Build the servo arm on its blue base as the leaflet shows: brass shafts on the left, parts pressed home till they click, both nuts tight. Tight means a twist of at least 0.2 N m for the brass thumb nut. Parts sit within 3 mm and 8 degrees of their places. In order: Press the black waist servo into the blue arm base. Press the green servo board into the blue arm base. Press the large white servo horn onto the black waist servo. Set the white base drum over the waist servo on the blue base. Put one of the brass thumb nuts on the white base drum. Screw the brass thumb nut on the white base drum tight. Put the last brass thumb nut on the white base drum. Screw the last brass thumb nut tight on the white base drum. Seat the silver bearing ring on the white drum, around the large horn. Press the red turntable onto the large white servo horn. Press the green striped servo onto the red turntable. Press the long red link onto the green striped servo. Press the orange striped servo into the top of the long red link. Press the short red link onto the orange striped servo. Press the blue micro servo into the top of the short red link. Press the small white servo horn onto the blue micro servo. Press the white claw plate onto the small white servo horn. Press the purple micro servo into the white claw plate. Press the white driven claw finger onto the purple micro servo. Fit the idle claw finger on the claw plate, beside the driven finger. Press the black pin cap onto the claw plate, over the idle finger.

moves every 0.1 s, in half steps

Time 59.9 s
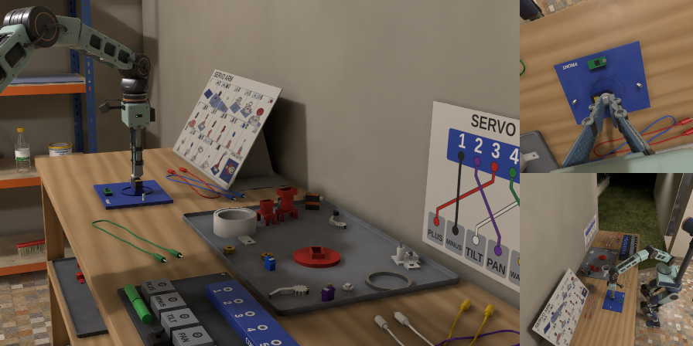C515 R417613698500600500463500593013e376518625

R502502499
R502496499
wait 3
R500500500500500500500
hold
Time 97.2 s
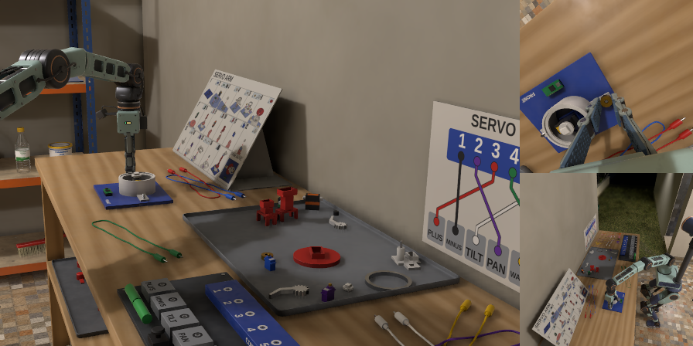C515 R408622718500600500498500600025e377540636

R503500501499612498500
R503500501499614498500
R503500501499614498500
R503500501501614497500
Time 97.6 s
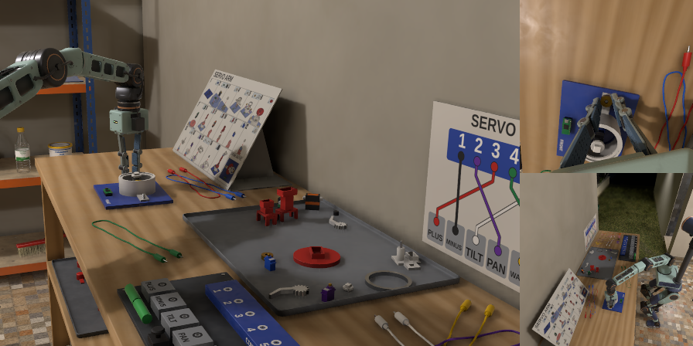C515 R408622718499600500574501568025e375542638

R503500501501612497500
R503500501501606497500
R503500501499566498500
R503498501499524498500
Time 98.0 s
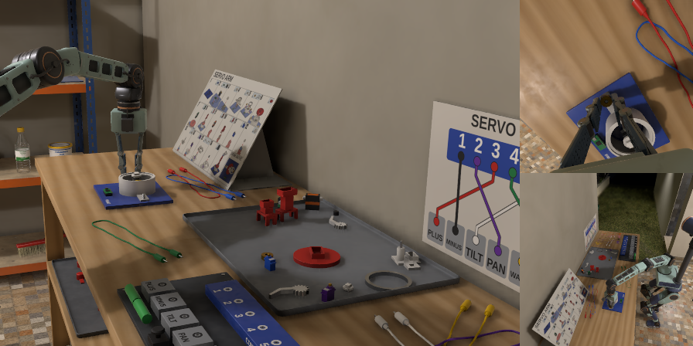C515 R408622718499600500600501505025e373542638

hold
hold
R503498501501498497510
R503498501501498497508
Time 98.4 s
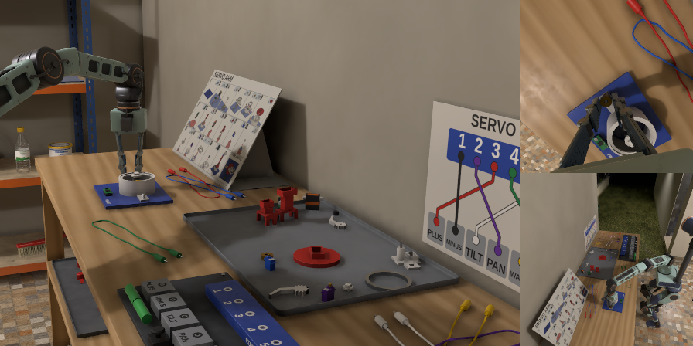C515 R409622718500600500600500503030e373542638

R502500499500500500500
hold
R498500501500492500500
R498500501500452500500
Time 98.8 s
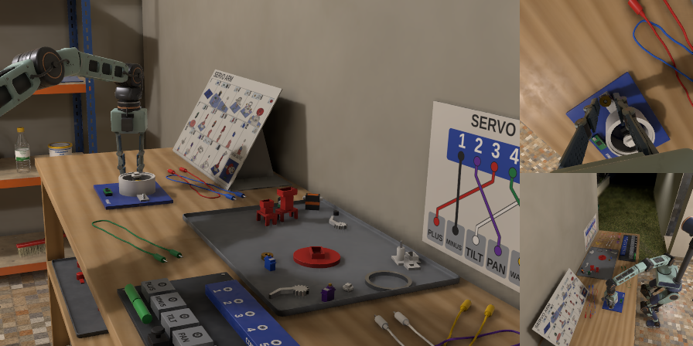C515 R408622718500600500600500509033e373542638

R500500500500410500500
R502502499500390500500
R500500500499386503500
R500500500499388503500
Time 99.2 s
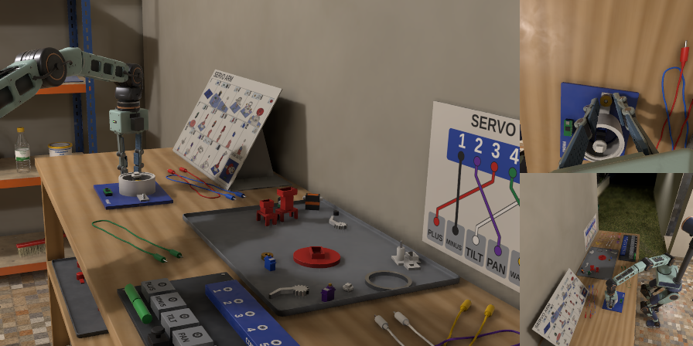C515 R409622718500600500562500578033e375541637

R500500500500388500500
R500500500500386500500
R500500500498386501500
R500502500499388503500
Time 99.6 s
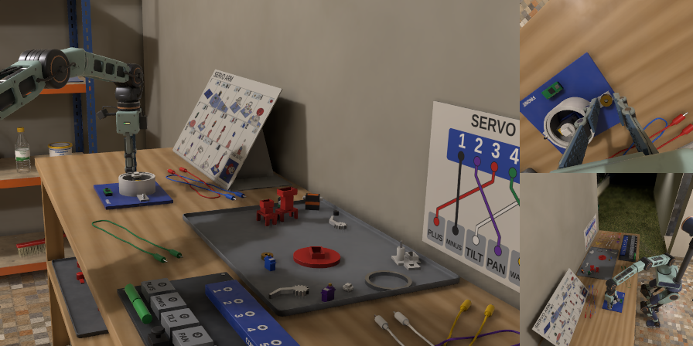C515 R409622718500600500483500599033e377541637

R498500501501386502500
R502500499500388500500
R500500500498386501500
R498500501498386501500
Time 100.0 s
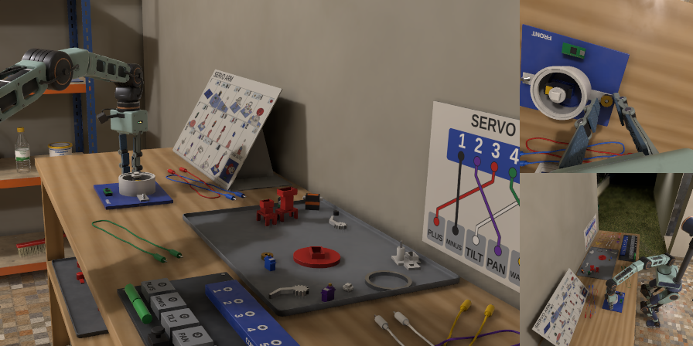C515 R408622718500600500415500552033e379541636

R500500500501386502500
R499500498501388502500
R500500500498388501500
R500500500498388501500
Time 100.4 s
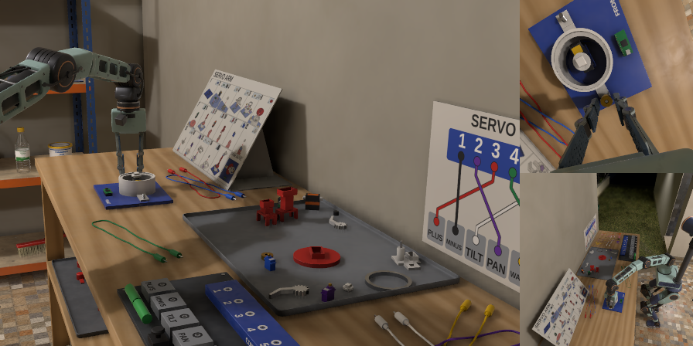C515 R408622718500600500404500471033e381541635

R500500500500388500500
R500500500501388502500
R500500500501388502500
R502502499500388500500
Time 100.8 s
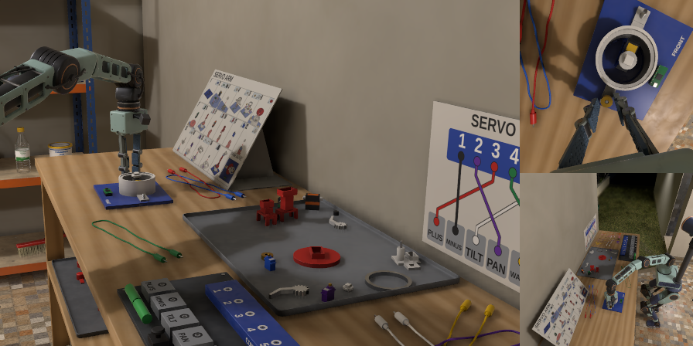C515 R409622718500600500458500409033e383542634

R500498500500386500500
R498500501498386501500
R500502500498388501500
R500502500501388502500
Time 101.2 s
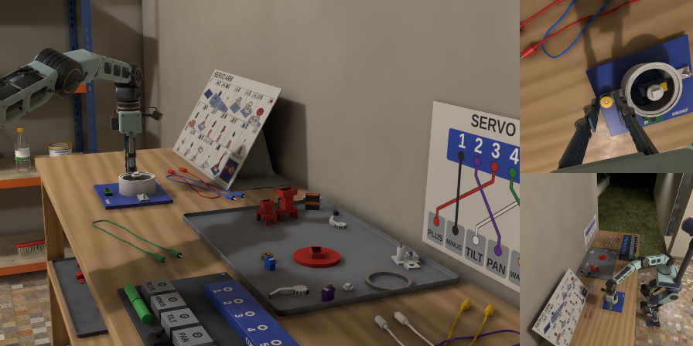C515 R409622718500600500541500409033e385543634

R500500500501396502500
R500498500500434500500
R498500501500476500489
hold
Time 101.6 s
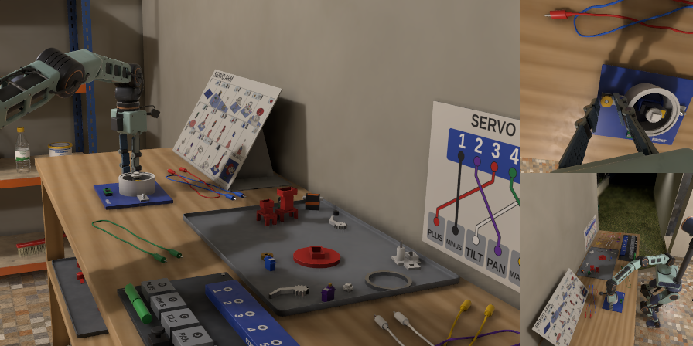C515 R408622718500600500573500432030e386543633

hold
R500500500
R500500500500508500500
R500500500500548500500
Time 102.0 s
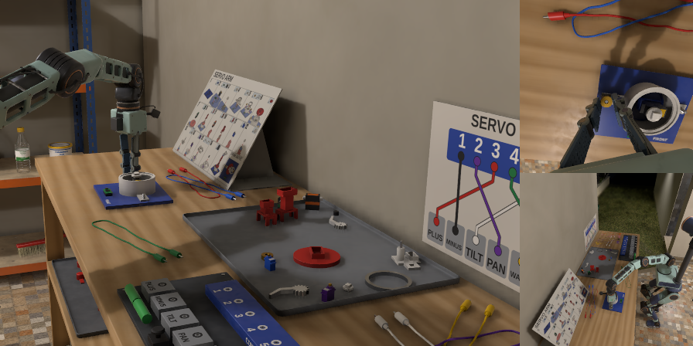C515 R408622718500600500568500427025e386543633

R500500500500590500500
R500500500499608498500
R500500500499612498500
R500500500499614498500
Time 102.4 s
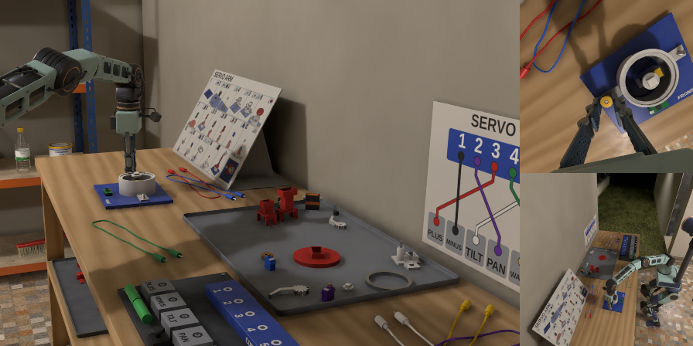C515 R408622718500600500495500400025e384542634

R500500500501614497500
R500500500501614497500
R500500500500614500500
R500500500500612500500
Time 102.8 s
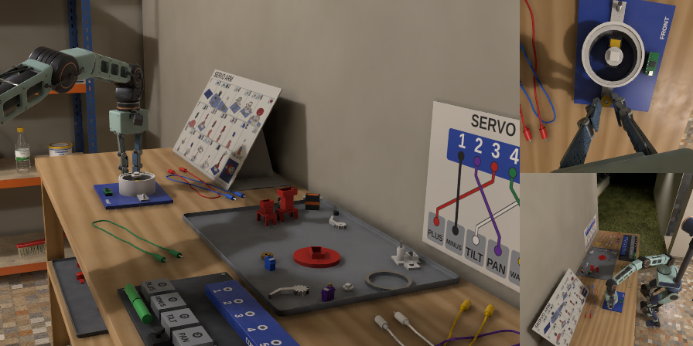C515 R408622718500600500422500438025e382541634

R500500500499614498500
R501500502499614498500
R501500502501614497500
R503500501501614497500
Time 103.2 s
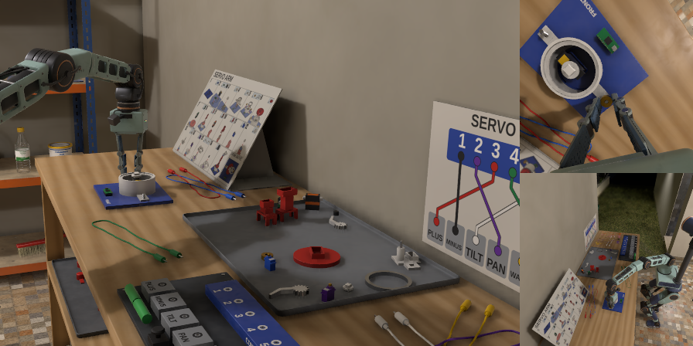C515 R408622718500600500402500518025e380542635

R503500501501614497500
R503500501501612497500
R503500501501612497500
R503500501499612498500
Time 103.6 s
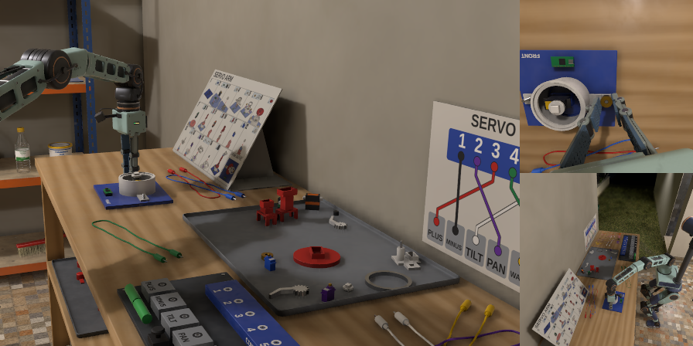C515 R408622718500600500448500585025e378541636

R503500501499612498500
R503500501501614497500
R503500501501612497500
R503500501501612497500
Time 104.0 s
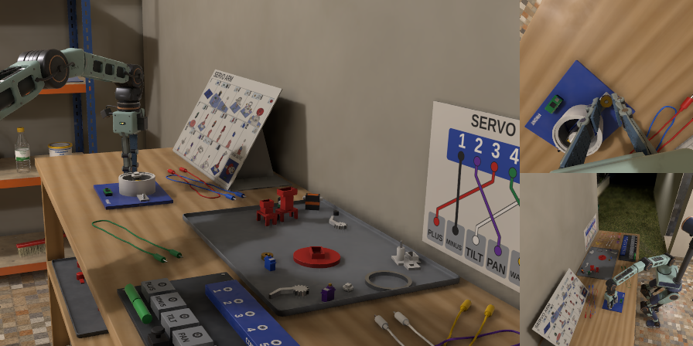C515 R408622718499600500529500596025e376541637

R503498501501612497500
R503498501501614497500
R504498500501614497500
R504498500499612498500
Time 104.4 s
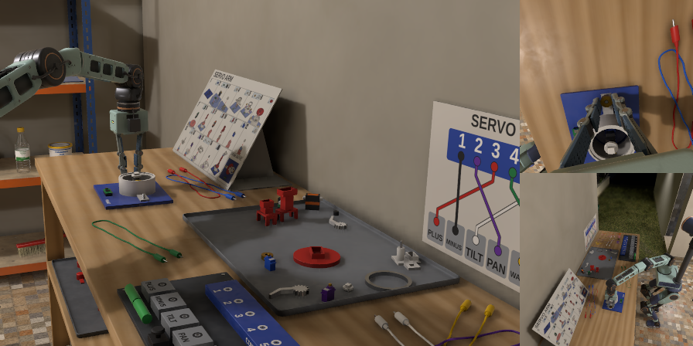C515 R408622718500600500591500542025e374541638

R504498500499606498500
R503498501501566497500
R502498499501524497500
hold
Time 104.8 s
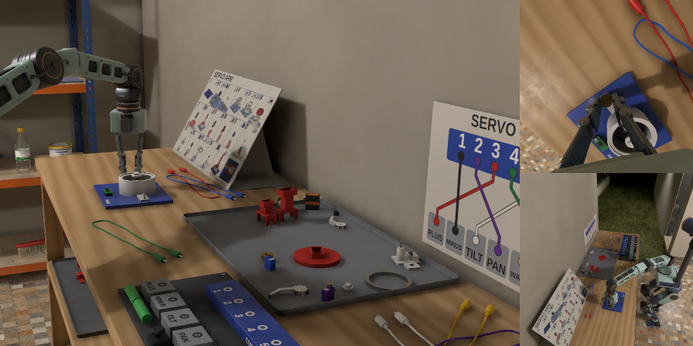C515 R408622718500600500600500503025e373542638

hold
R504498500500500500510
R504498500500500500508
R502500499
hold
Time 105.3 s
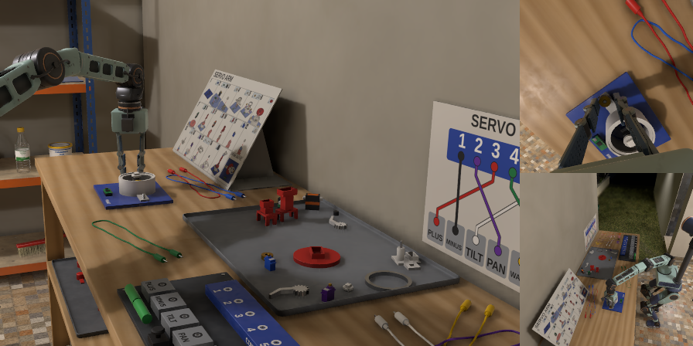C515 R409622718500600500600500503034e373542638

R498502501500492500500
R500500500500454500500
R500500500500410500500
R500500500500390500500
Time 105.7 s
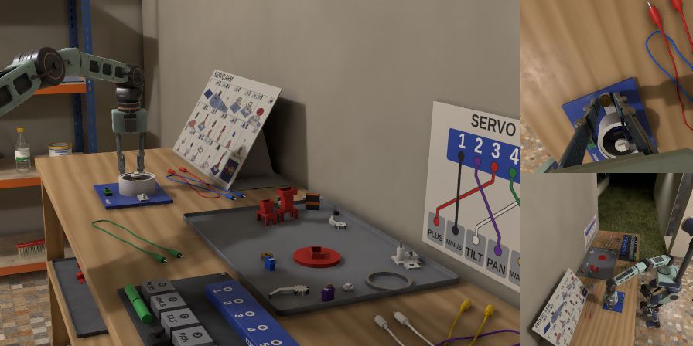C515 R409622718500600500593500536033e374541638

R500500500498386501500
R500500500498388501500
R500502500501388502500
R499500498501388502500
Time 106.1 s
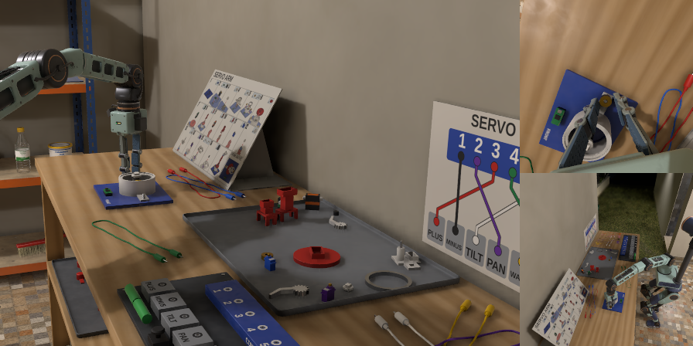C515 R408622718500600500535500594033e376541637

R502498499500386500500
R500500500498386501500
R500502500498388501500
R500502500499388503500
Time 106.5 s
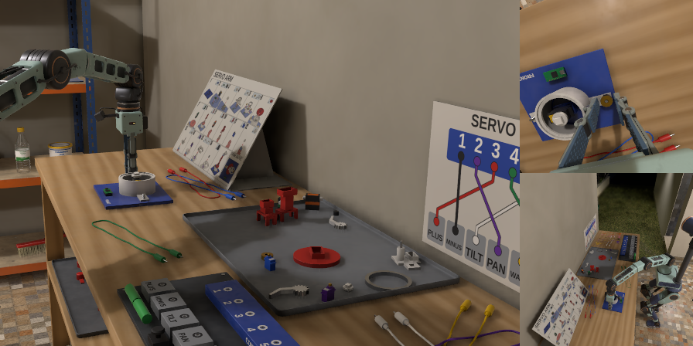C515 R409622718500600500453500588033e378541636

R500498500501386502500
R500500500500386500500
R500500500500386500500
R498502501498388501500
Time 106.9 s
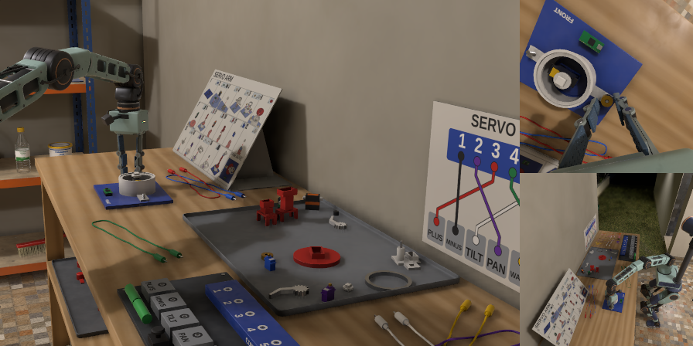C515 R409622718501600500403501523033e380541635

R500500500499388503500
R500500500499388503500
R502500499500388500500
R497500499500386500500
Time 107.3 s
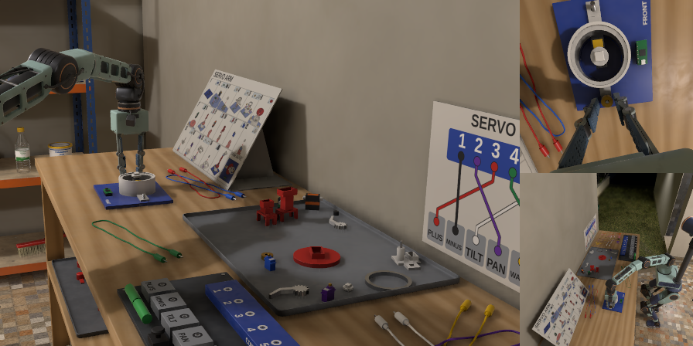C515 R409622718500600500418500442033e382542635

R498500501500388500500
R500500500501388502500
R500500500499388503500
R500500500498386501500
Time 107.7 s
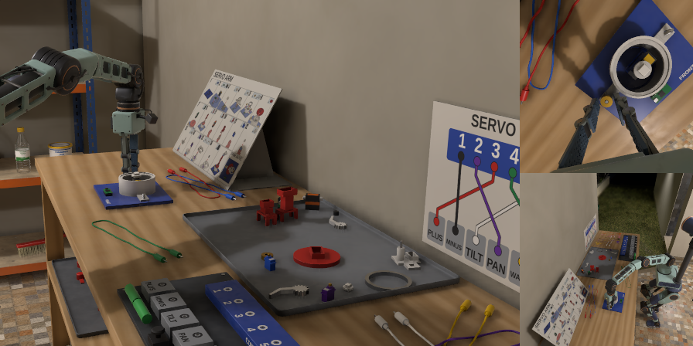C515 R409622718500600500489500401033e384542634

R500502500500388500500
R500500500501388502500
R500498500501396502500
R500500500500434500500
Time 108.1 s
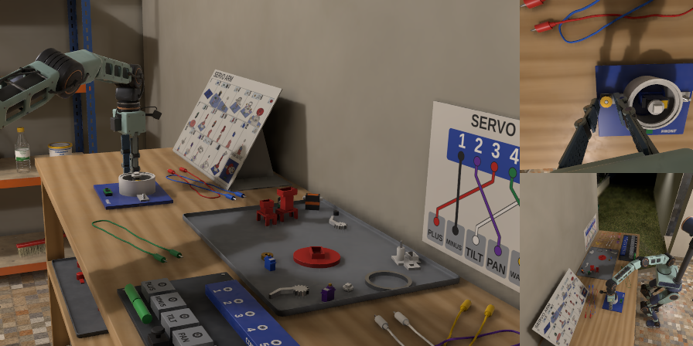C515 R409622718500600500566500424033e386543633

R500500500500476500467
hold
hold
hold
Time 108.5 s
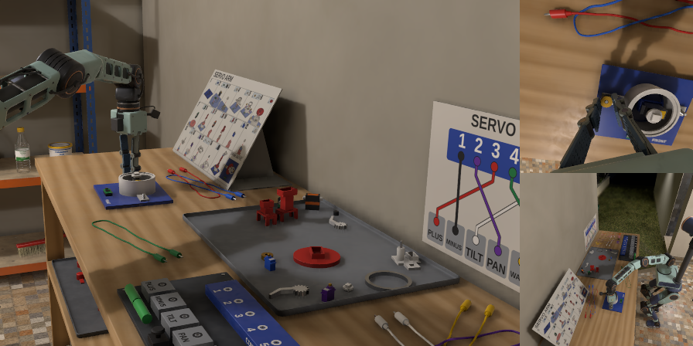C515 R408622718500600500573500432025e386543633

hold
hold
hold
hold
R500500500500544500500
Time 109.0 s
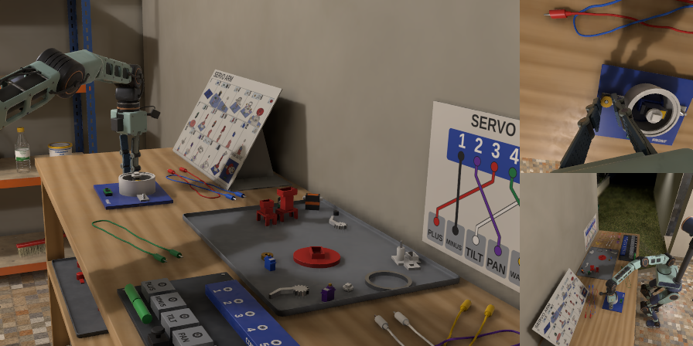C515 R408622718500600500573500432024e386543633

R500500500500588500500
R500500500499604498500
R500500500499604498500
R500500500499604498500
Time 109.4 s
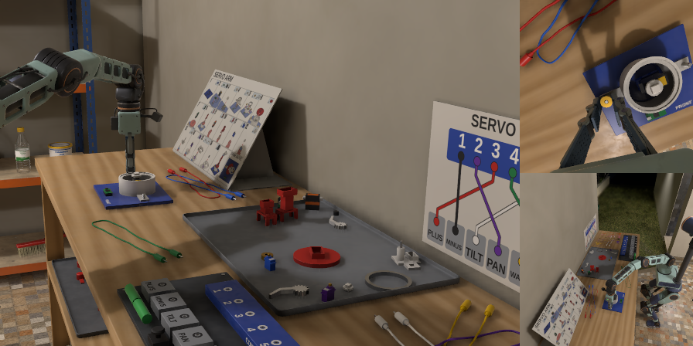C515 R408622718500600500511500401024e385542634

R500500500499604498500
R500500500499604498500
R500500500499604498500
R500500500499606498500
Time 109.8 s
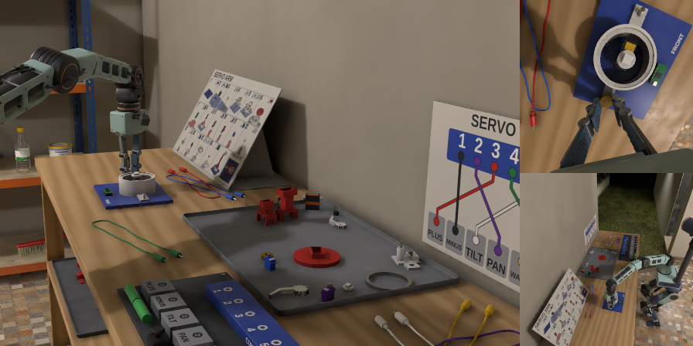C515 R408622718500600500438500422024e383542634

R500500500499606498500
R500500500499602498500
R501500502499602498500
R503500501499606498500
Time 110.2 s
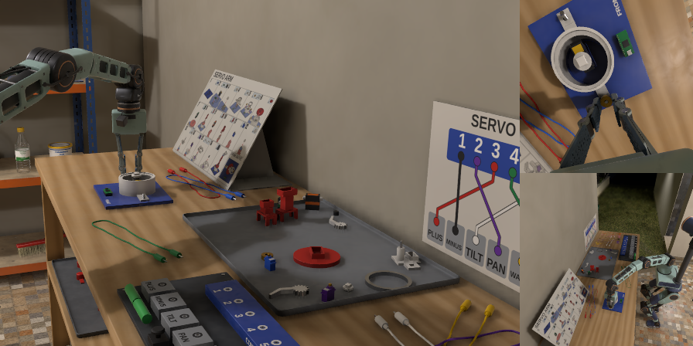C515 R408622718500600500401500488024e381542635

R503500501501604497500
R503500501501606497500
R503500501499604498500
R503500501498606497500
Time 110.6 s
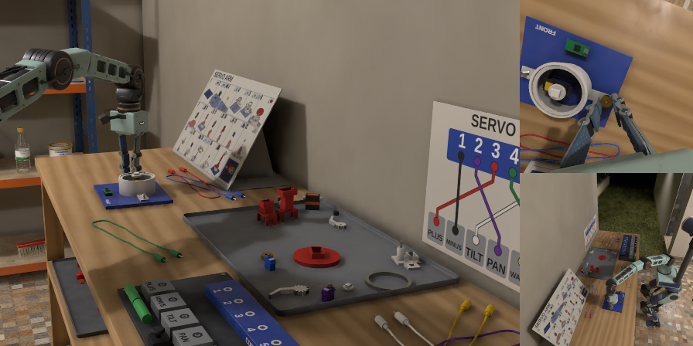C515 R408622718499600500422499562024e379541636

R503500501500604496500
R503500501500604496500
R503500501499600498500
R503500501499584498500
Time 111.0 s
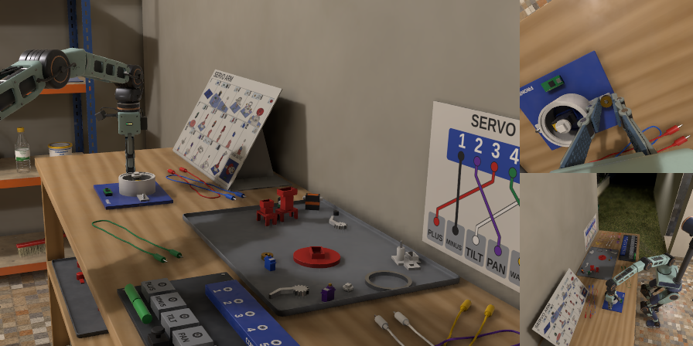C515 R408622718499600500487500599024e377541637

R503500501499564498500
R503500501499554498500
R503500501499552498500
R503500501499552498500
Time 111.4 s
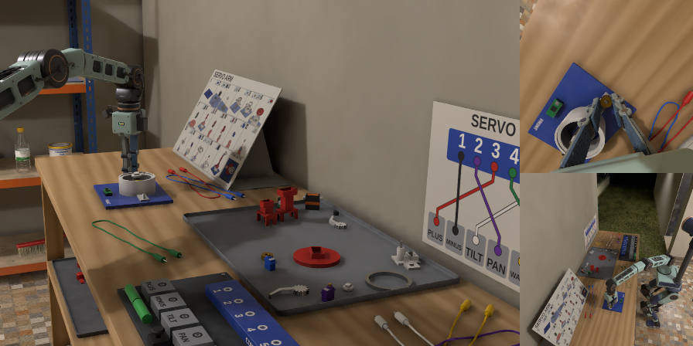C515 R408623718499600500531500595024e376542637

R503500501499554498500
R503500501501554497500
R503500501501552497500
R503500501499552498500
